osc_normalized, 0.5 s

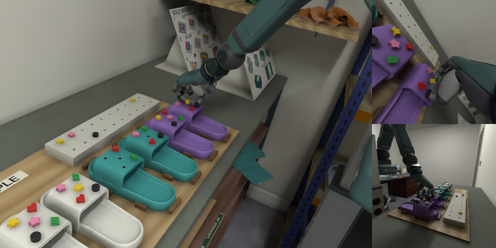R -100 -598 80, -26 -3 -96, 7 -100 2, 5, tips 18 32 106, 18 60 107, 7 44 64. Base. Camera 680 -155 518, -76 -42 -50, -56 81 16

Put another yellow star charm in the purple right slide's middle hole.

[0.000, 0.001, -0.035, 0.000, 0.000, 0.000, 0.96, 0.000, 0.000, 0.000, 0.000, 0.000, 0.000, 0.000, 0.000, 0.000, 0.000, 0.000, 0.000]
